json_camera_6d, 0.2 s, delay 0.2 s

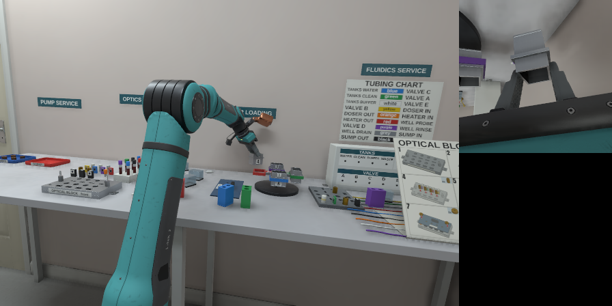R 130 2 1151, 50 76 41, -46 -17 87, 39. Base. Camera 312, 5 -98 -17
{"arm": {"position": [0.130, 0.002, 1.151], "rotation": [-0.734, 0.626, -0.264, -0.460, -0.172, 0.871], "gripper": 0.039}, "base": [0.000, 0.000, 0.000]}

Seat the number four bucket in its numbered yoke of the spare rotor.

{"arm": {"position": [0.134, -0.016, 1.052], "rotation": [-0.433, 0.699, -0.569, -0.861, -0.134, 0.491], "gripper": 0.034}, "base": [0.000, 0.000, 0.000]}
